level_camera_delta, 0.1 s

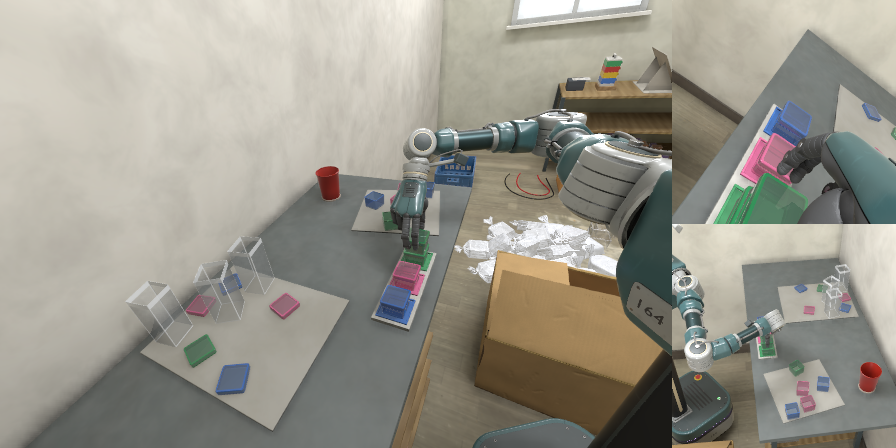R 141 483 625, 5 100 -4, -47 -1 -88, 70, tips 15 4 124, 24 88 125, 6 89 125, -10 41 61, -22 40 55. Base. Camera 577, -7 56 83, 99 13 0

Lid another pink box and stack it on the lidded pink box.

R499490500500500500498t500502500i499500500m500500500r500500502l500500502 B500500500
